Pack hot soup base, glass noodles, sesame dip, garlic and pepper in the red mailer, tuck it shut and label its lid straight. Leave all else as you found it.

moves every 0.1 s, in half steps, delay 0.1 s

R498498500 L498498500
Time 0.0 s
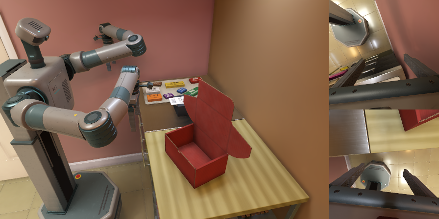C535 R462671474500600500496500400128e444613392 L403661626500600500504500600128e457601563

R498494500 L498494500
R498482500e502486502 L498482500e501488494
R498464500e500468500 L498464500e501470494
R496444499e500452502 L496444499e501452494
R496436499e500446502 L496436499e501446494
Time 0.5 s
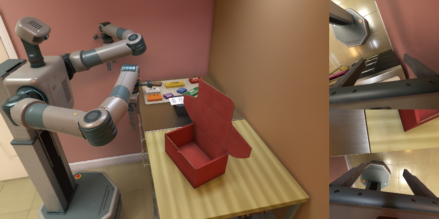C535 R462669474500600500496500400128e444611392 L403658626500600500504500600128e457598563

R496436499e500444502 L496436497e501446494
R498440500e502444502 L498440498e501448494
R498442500e500444500 L498442498e501448494
R498444500e500448500 L498444500e501450494
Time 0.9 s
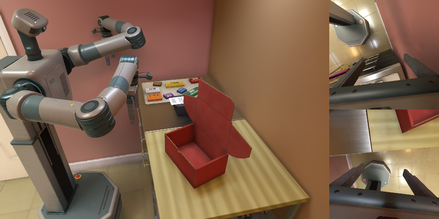C535 R462659474500600500496500400128e444602392 L402648626500600500504500600128e457589563

R498446500e500452500 L498448500e501454494
R496456497e502458500 L498456500e503460496
R498470498e502470500 L498470500e505474497
hold
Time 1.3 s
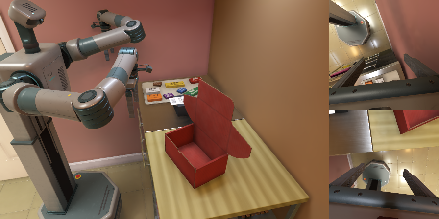C535 R462650474500600500496500400128e444593392 L403640626500600500504500600128e457580563

R498496500
hold
hold
hold
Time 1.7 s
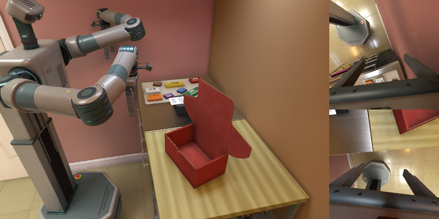C535 R462649474500600500496500400128e444591392 L403638626500600500504500600128e458578563

B502499499
L496498499 B508494496
B518486492
B529477488
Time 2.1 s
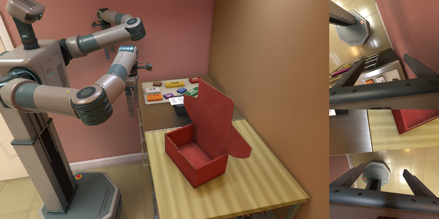C535 R463648472500600499495500400128e445591390 L405638625500600499505501600128e459578562

B539470484
B545465480
B548462478
B548462478
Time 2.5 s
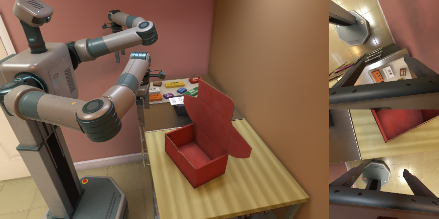C535 R478649451500600500490500400128e454591373 L428638606500600500510500600128e476579543

B546464480
B541468482
B534473485
B525481488
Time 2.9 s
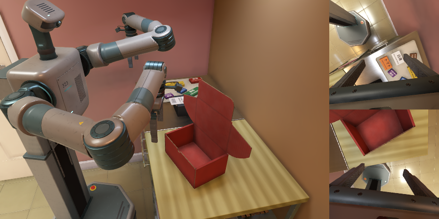C535 R493649427500600500485500401128e464591350 L451638585500600500515500599128e497578520

B515489493
hold
hold
hold
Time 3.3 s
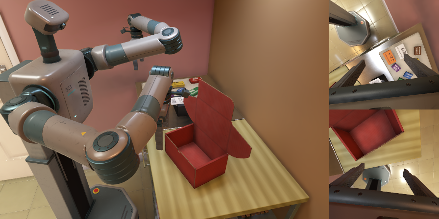C535 R497649420500600500483500401128e468591341 L458638579500600500517500599128e504578510

hold
hold
hold
hold
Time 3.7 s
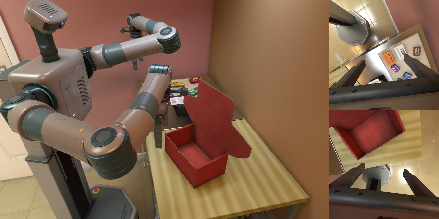C535 R496649421500600500483500401128e468591342 L458638580500600500517500599128e504578510

hold
hold
hold
hold
